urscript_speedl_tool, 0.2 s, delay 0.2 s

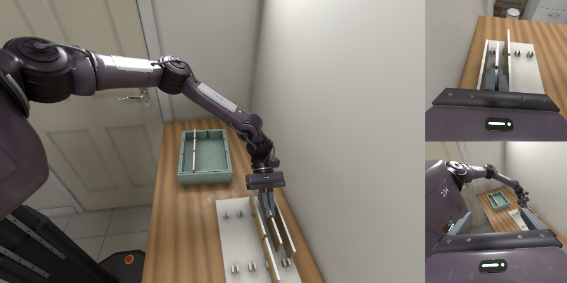R -237 119 30, 28 38 88, 95 0 -30, 110. L 161 555 316, 9 60 -80, -99 0 -11, 5. Base. Camera 635, -2 64 76, 100 2 0

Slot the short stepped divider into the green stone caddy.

speedl(in_tool([-0.001, 0.000, -0.002, 0.00, 0.00, 0.00]), a=5) # right
rq_move(0) # right
speedl(in_tool([0.012, 0.068, -0.226, 0.56, -0.02, -0.41]), a=5) # left
rq_move(255) # left
set_base([0.000, 0.000, 0.00])
